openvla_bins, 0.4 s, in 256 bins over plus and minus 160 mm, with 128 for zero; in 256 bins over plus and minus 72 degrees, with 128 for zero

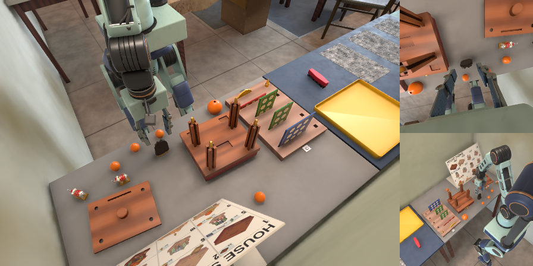R -129 1 660, 2 56 83, -84 46 -29, 60. Base. Camera 629, -4 -58 -81

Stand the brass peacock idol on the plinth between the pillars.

128 130 132 126 129 127 111 128 128 128
